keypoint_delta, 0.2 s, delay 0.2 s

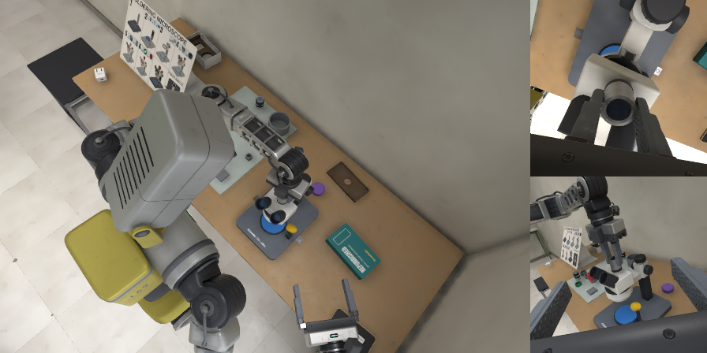R 191 810 97, -13 7 99, 99 1 12, 110. L 120 917 376, 1 100 1, 84 0 -54, 33. Base. Camera 1170, 6 90 43, 100 -7 0

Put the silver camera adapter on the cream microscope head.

R500500500 L500501502463500484538500512 B500500500
